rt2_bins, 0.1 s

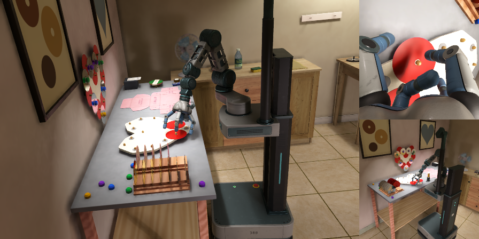R 412 151 51, 27 46 -85, 96 -23 18, 130, tips 0 -75 157, 29 0 157, 0 74 157, 24 0 98. Base. Camera 240 1659 793, 9 -91 -41, -99 -6 -9

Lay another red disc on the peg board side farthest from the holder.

0 125 137 141 124 119 136 48 128 128 128 128 128 128 128 128 128 128 128 128 128 128 128
